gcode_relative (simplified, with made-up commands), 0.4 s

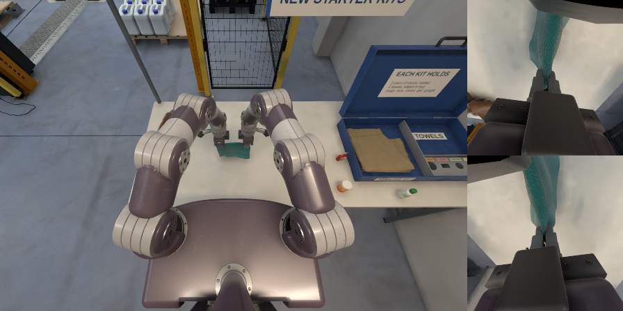R 517 -70 919, 0 0 -100, 100 0 0, 9. L 514 66 922, 4 0 -100, -100 1 -4, 12. Base. Head 0 62. Camera 10 0 1762, 47 0 -89, 0 -100 0

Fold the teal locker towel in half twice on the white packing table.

T1 G91 G1 X-43.0 Y0.1 Z-19.2 A0.0 B-2.3 C0.0 S5.1
T2 G91 G1 X-42.0 Y-0.2 Z-17.5 A-0.1 B-2.2 C0.1 S6.6
